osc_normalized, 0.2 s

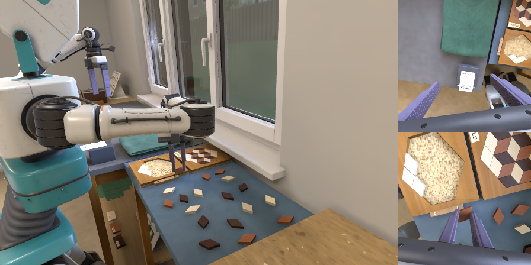R 451 -125 54, 0 0 -100, 76 -65 0, 28. L 399 347 316, 0 0 -100, 0 -100 0, 128. Base. Camera -97 -848 505, 64 69 -33, 72 -69 -6

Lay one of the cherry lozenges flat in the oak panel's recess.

[-0.046, 0.261, 0.007, -0.002, -0.005, -0.038, 1.00, 0.000, 0.000, 0.000, 0.000, 0.000, 0.000, -1.00, 0.000, 0.000, 0.000]
